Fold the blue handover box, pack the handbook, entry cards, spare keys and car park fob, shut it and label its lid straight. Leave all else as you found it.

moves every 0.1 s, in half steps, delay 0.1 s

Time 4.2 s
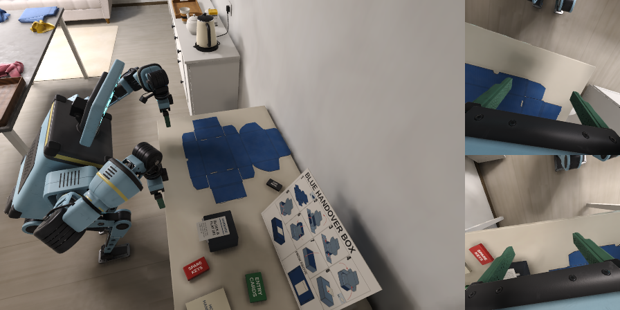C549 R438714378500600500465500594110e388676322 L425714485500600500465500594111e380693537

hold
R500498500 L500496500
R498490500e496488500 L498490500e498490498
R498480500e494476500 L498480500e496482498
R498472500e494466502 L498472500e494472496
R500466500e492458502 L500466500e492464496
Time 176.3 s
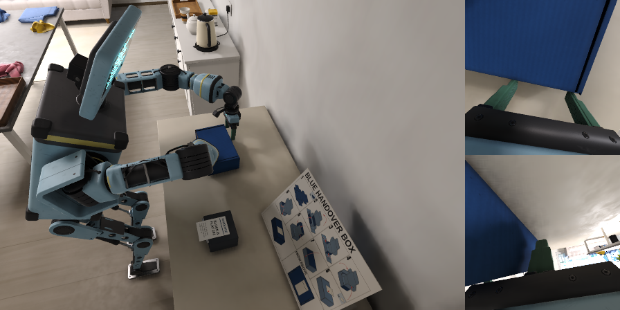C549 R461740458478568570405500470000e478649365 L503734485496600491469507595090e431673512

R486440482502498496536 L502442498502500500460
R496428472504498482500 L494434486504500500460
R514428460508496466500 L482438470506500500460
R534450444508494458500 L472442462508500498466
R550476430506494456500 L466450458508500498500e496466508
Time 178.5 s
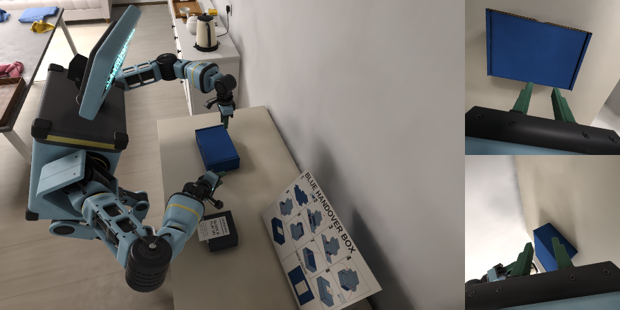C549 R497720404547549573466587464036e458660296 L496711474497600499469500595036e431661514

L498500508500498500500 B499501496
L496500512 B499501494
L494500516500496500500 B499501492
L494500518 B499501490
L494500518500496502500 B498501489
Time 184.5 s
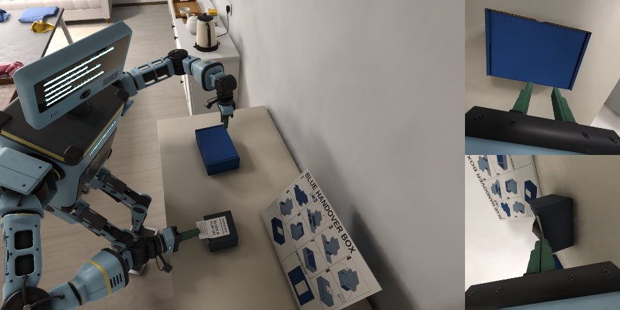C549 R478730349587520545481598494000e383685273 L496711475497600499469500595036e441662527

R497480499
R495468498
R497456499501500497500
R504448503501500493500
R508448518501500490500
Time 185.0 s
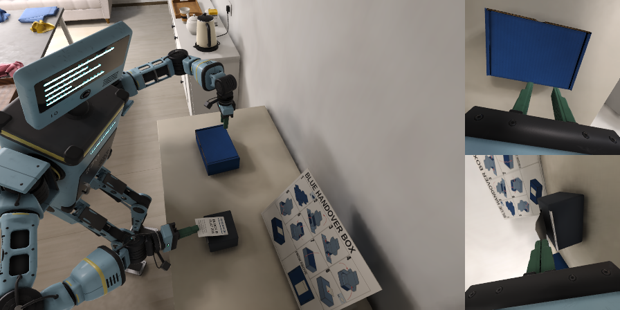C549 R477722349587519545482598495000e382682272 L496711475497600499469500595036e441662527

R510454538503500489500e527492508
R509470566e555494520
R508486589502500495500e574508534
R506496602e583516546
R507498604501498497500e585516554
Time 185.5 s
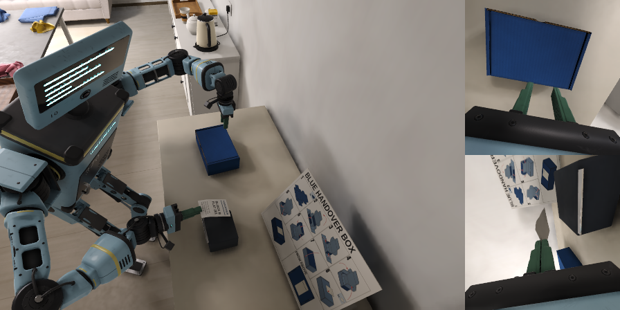C549 R479713365588512545488599496000e392680276 L496711475497600499469500595036e441662527

R507496604501498497500
R507498604501498497500
R507496604501498497500e572520572
R506498602501498497500e568518577
R503498599e561518581
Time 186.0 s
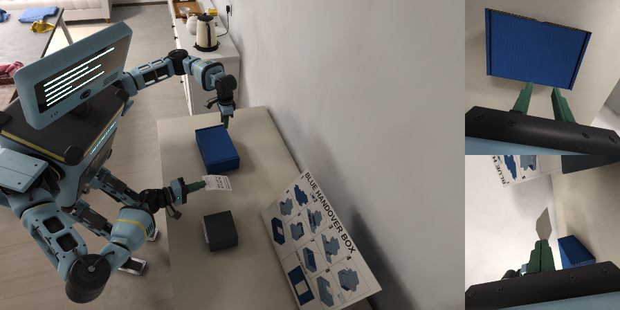C549 R481712394588510547491600497000e413686294 L496711475497600499469500595036e441662527

R501498596e553518578
R499498592501498497500e546516579
R496500591
R494500588
R494500588e527514581
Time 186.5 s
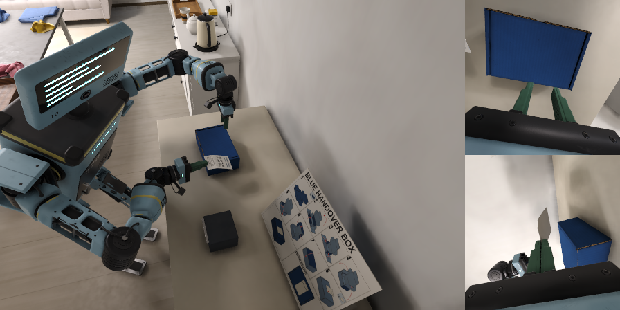C549 R480712419587508548492600497000e427691316 L496711475497600499469500595036e441662527

R494500588500498500500e524508580
R492500589e520510581
R491502587e513512582
R493500586500498500500e509508582
R494500584e504508578
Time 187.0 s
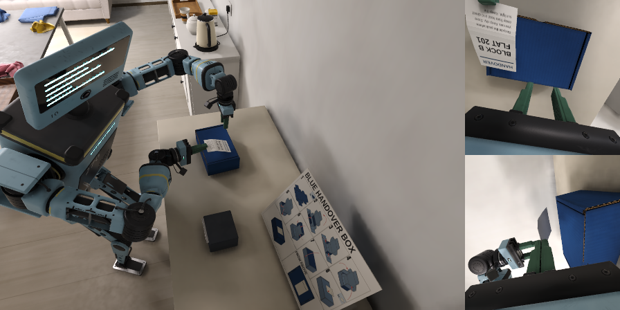C549 R478713444587508549492600497000e432695339 L496711475497600499469500595036e441662527

R494504579e500508578
R495516560499500503500
R496528539498498505500
R498534517498498505500
R500534504497500504500
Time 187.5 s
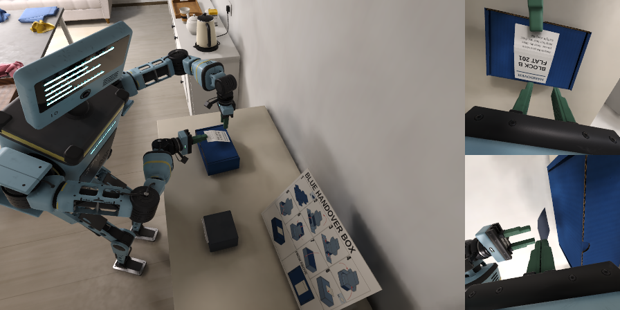C549 R476717460586511550490599496000e431697356 L496711475497600499469500595036e441662527

R499530498499500503500
R499524498499500503500
R500518500499500503500
R500510500
R500504500
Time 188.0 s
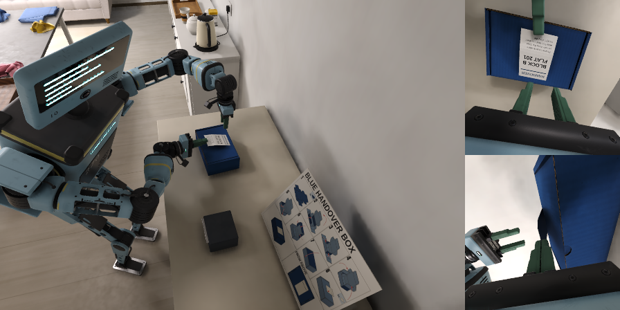C549 R476723460586513549487599495000e430701357 L496711475497600499469500595036e441662527

hold
hold
L502510495
R499500498 L502522487500498500500
R500500496500498500500 L503542476500496500500
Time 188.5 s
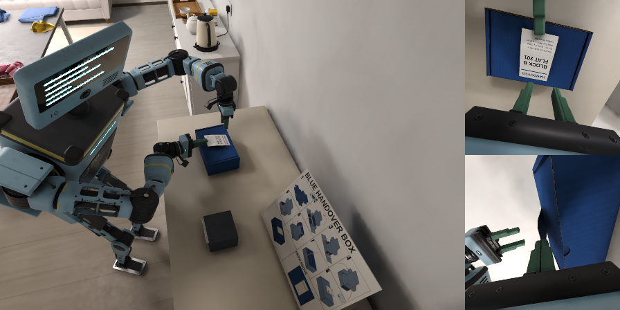C549 R476724460586513549487599495000e430701357 L496713474497600499469500595036e441662527

R500500496 L503556469500496500500
R500500496 L501558472
R500500496500498500500 L500550484500498500500
L500540491
R499500498 L501532497
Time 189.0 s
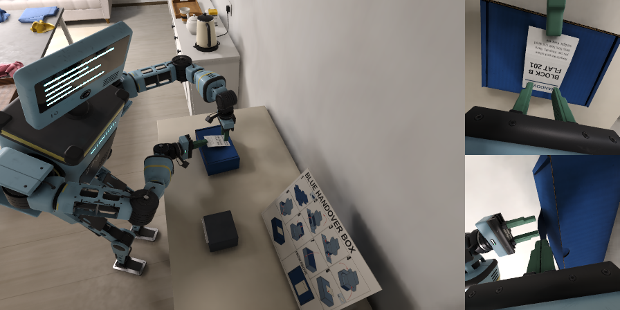C549 R476724459585514550487599495000e430701355 L496725468497600499467500594036e444668524

L500524500
L498518501
L500514500
L501508502
hold
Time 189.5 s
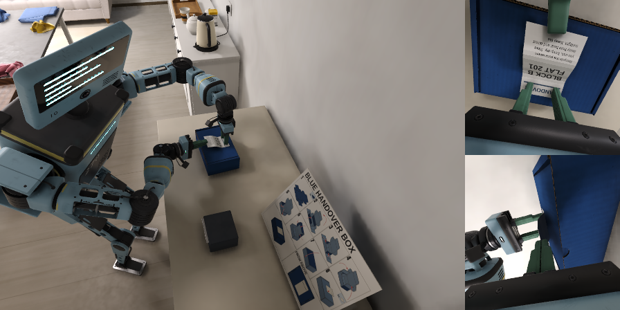C549 R476724458585514551487599495000e430701355 L496731468497600499466500594036e445670523

R498498501500500500514 L501510502
R498496501
R500494500e505490502
R500496500 Le502496499
R496496497
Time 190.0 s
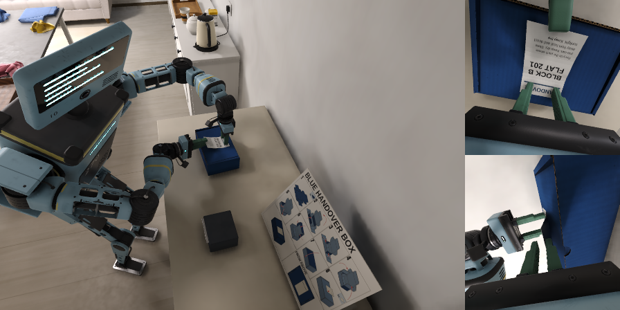C549 R476723458585513551487599495014e430700355 L496731468497600499466500594036e445670523

R490498494
R484498488
R479500487
R476500486
R481500490
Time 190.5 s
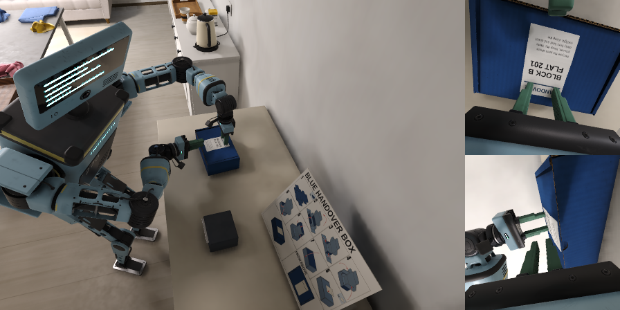C549 R472722456585513551487599495014e431700353 L496731468497600499466500594036e445669523

R490502494
R496502497
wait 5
R503502501
hold
hold
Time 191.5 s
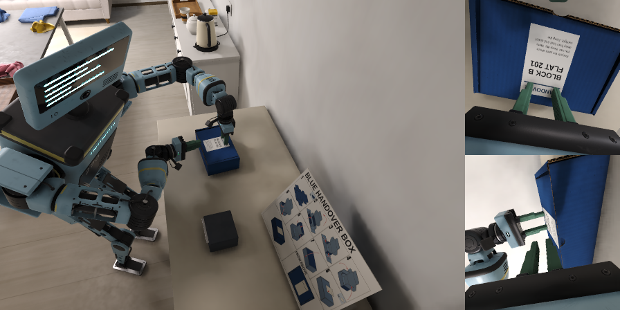C549 R469722454585513551487599495014e430701351 L496731468497600499466500594036e445669523

hold
R506500490 L500498500
R511498478500500500526 L497488499
R516494459e504484461 L483480494
R521494443e503480443 L466482489
R526494431e499480432 L458490487
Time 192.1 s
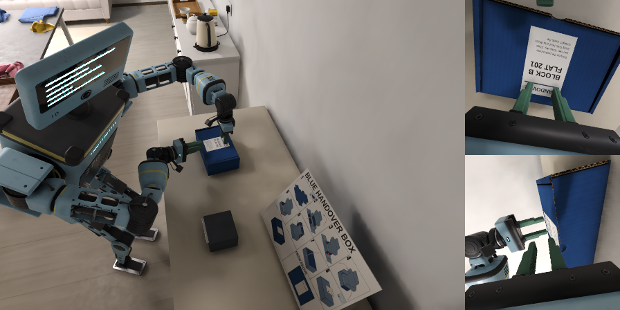C549 R472722450585514551487599495029e431700346 L495729467497600499466500594036e444668524

R529494424e496482427 L458502487
R531492423e493480426 L472512490
R529492424e490478428 L486522496
R529492424 L496518497
R529494424 L500512500
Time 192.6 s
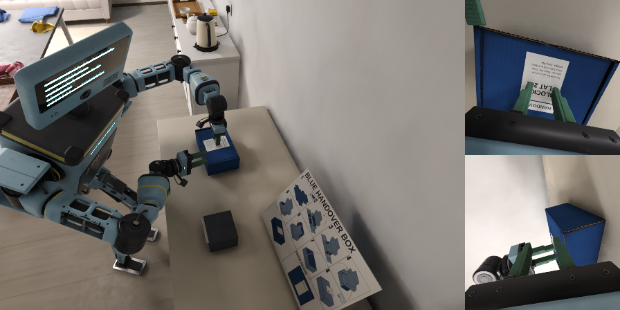C549 R479720430585513551487599495040e430694327 L487730464497600499466500594036e442669526

R527494430 L500496500
R524494436 L497482499
R519494453e487480464 L483478494
R511496471e493484479 L466484489
R505500488e497494490 L458494487
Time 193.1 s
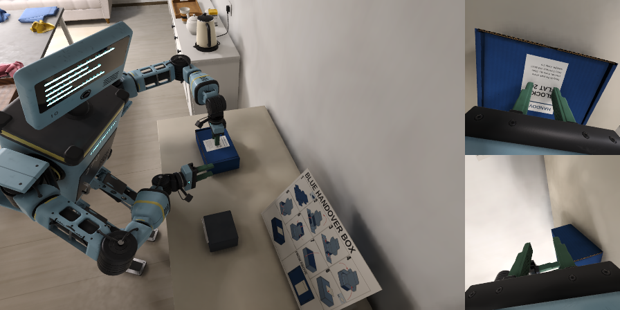C549 R486718412585513551488599495040e425689312 L485728463497600499466500594036e442668527

Re499500498 L458504487
R502500499 L473514492
L489522497
L497520499
L499510498
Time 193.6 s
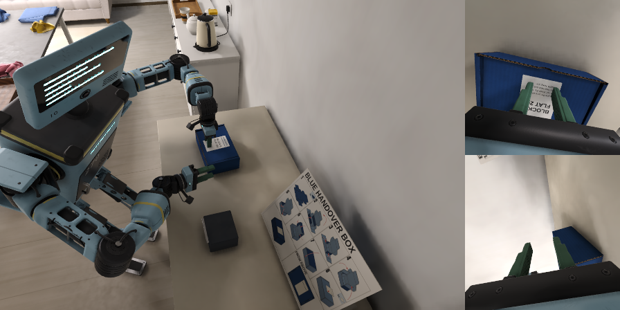C549 R487718411585513551488599495040e425689311 L477730461497600499466500594036e441669528

L500494500
L498474505
L492450523
L484436541
L479430553
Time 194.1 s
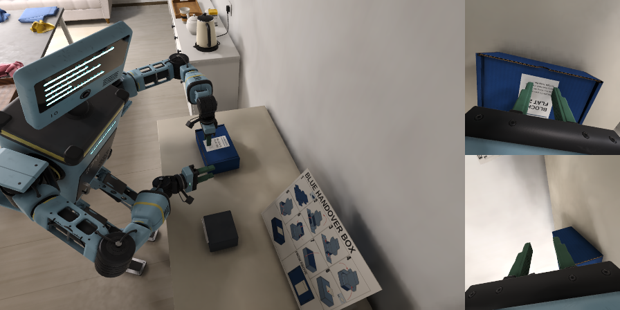C549 R487718411585513551488599495040e425689311 L476726463497600499466500594036e439668530

L479432553
L484448541
L490468526
L495484512
hold
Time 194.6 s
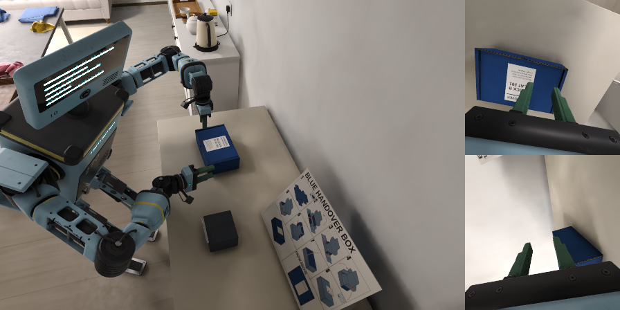C549 R487718411585513551488599495040e425689311 L471711474497600499466500594036e430663538

hold
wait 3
R497500499
hold
hold
hold
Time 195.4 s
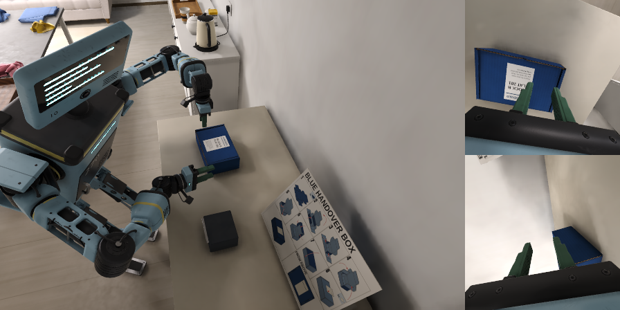C549 R487718411585513551488599495040e425689310 L471710474497600499466500594036e430663539

hold
hold
hold
hold
hold
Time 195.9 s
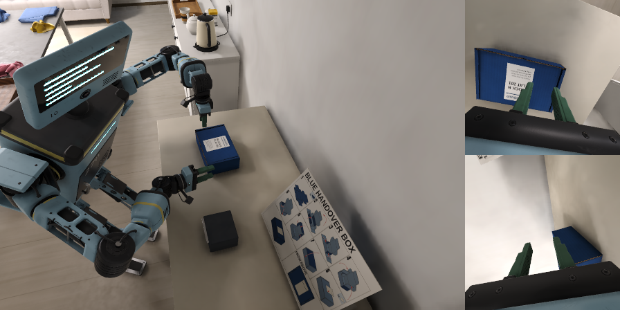C549 R487718411585513551488599495040e425689310 L471710474497600499466500594036e430663538

hold
hold
hold
hold
hold
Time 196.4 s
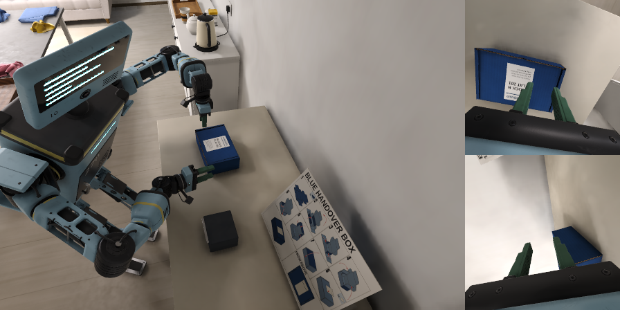C549 R487718411585513551488599495040e425689310 L471710474497600499466500594036e430663538

done
